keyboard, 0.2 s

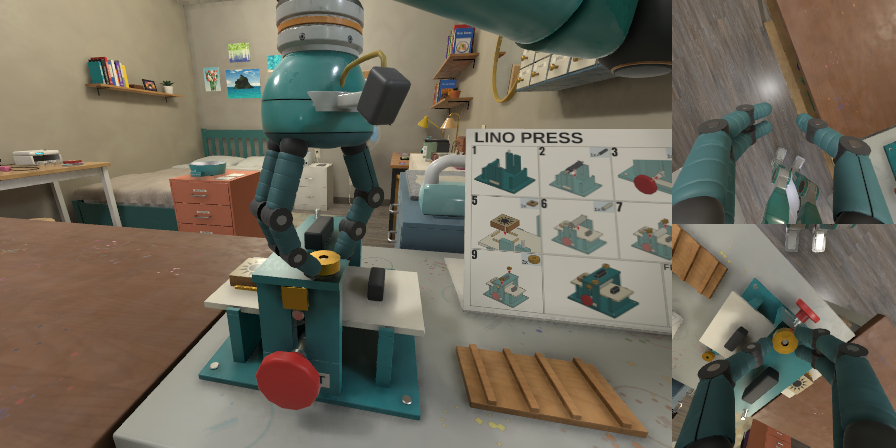R -10 100 230, 0 100 0, -83 0 -56, 24, tips 0 -21 146, 12 19 147, -12 20 146. L -402 49 37, -34 91 24, 58 0 82, 27, tips 0 22 146, 12 -21 147, -12 -21 147. Base. Head -31 19. Camera 268, 0 32 95, 100 0 0

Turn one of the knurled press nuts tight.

R> r3 q23 z8 thumb 0 -4 0 index 0 5 0 middle 0 5 0 L> x1
